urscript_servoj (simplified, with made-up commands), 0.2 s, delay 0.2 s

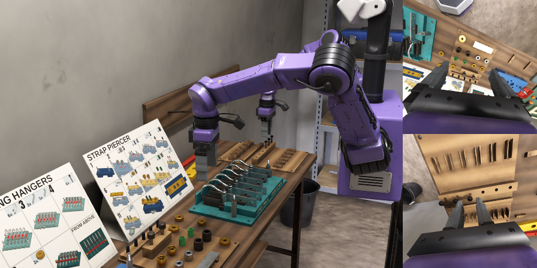R joints 160 43 -22 99 -23 -58 15, 424 -530 100, 0 0 -100, 20 98 0, 30. L joints 163 29 14 103 -10 -82 44, 479 284 261, 0 0 -100, 0 100 0, 94. Torso joints 719. Base. Camera 177 1411 759, 26 -91 -32, -96 -26 -2
right: servoj([2.7978, 0.7583, -0.3806, 1.7194, -0.4068, -1.0081, 0.2535])
right: rq_move(174)
left: servoj([2.8520, 0.5005, 0.2474, 1.8030, -0.1735, -1.4324, 0.7593])
left: rq_move(0)
set_torso([0.719])
set_base([0.000, 0.000, 0.0000])

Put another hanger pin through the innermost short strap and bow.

right: servoj([2.7299, 0.7797, -0.3634, 1.7112, -0.4389, -0.9434, 0.2432])
